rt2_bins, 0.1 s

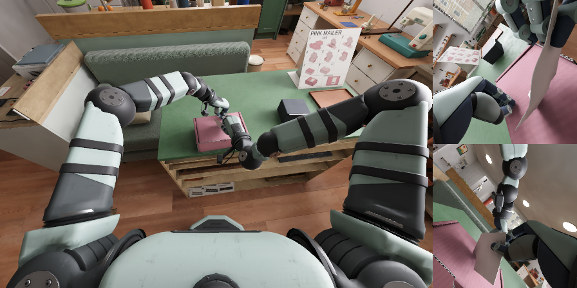R 494 -37 999, 64 19 -74, 72 20 67, 0, tips 24 36 104, 18 41 103, 4 46 105, -9 34 55. L 599 -27 936, 0 0 -100, -32 95 -1, 0, tips 10 -35 101, 18 -39 105, 2 -40 104, -11 -42 102. Base. Head 0 57. Camera 123 -1 1442, 54 0 -84, 0 -100 0

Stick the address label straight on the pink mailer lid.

0 128 128 128 128 128 128 205 125 126 127 127 129 128 128 128 128 128 128 128 128 128 128 128 128 128 255 128 128 128 128 128 128 128 127 129 128 128 128 128 128 128 128 128
